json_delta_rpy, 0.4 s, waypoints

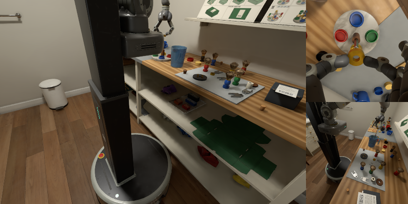R 551 438 1052, 0 0 -100, -71 70 0, 27, tips 0 -27 159, 30 94 176, 0 22 161, -30 106 172. Base. Camera -251 -608 1226, 47 69 -55, 84 -55 3

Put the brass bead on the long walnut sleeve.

{"arm": {"position": {"x": -0.2, "y": -0.3, "z": -42.2}, "rotation": {"roll": -0.1, "pitch": 0.1, "yaw": 0.0}, "grip": 0.08, "thumb": {"thumb_x": 0.0, "thumb_y": 7.0, "thumb_z": -3.5}, "index": {"index_x": 0.0, "index_y": 0.9, "index_z": 0.1}, "middle": {"middle_x": 0.0, "middle_y": -10.7, "middle_z": -5.1}, "ring": {"ring_x": 0.0, "ring_y": 2.1, "ring_z": -1.0}}, "base": {"forward": 0.1, "left": 0.0, "turn_left": 0.0}}
